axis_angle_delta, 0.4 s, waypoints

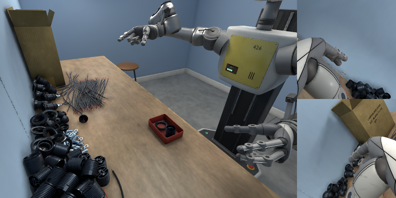R 607 -264 314, 83 46 -32, 47 -88 -6, 74, tips 9 -10 133, 17 112 134, 7 47 81, -11 43 71. L 586 269 178, 71 -68 -18, -70 -68 -20, 104, tips 9 10 133, 26 -112 135, 7 -113 135, -11 -43 71. Camera 934 392 455, -47 -72 -51, -85 53 4

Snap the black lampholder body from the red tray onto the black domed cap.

right position: 1.9 -0.1 -1.4; rotation: 0.84 0.53 0.09 20.8; gripper: 5.2; thumb: 0.3 1.4 0.1; index: 0.0 -1.8 0.2; middle: 0.0 0.0 0.0; ring: 0.0 0.0 0.0
left position: 0.2 -3.9 -1.1; rotation: 0.82 0.47 -0.33 15.3; gripper: 8.1; thumb: 0.3 -1.4 0.1; index: 0.0 1.3 0.1; middle: 0.0 1.3 0.0; ring: 0.0 0.0 0.0
